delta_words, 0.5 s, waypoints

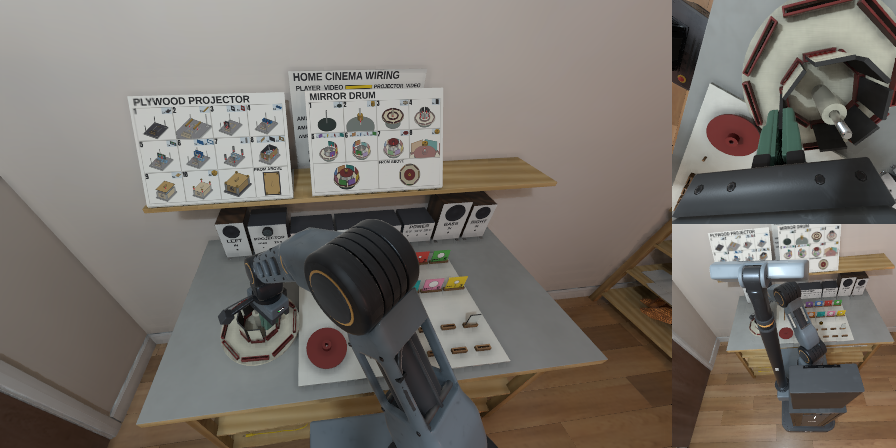R -173 615 357, -9 99 -10, -77 0 64, 3. Base. Head -6 39. Camera 740, 0 63 78, 100 0 0

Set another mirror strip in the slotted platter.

R down 14 away 2 tipaway 0 close 3 B500500500
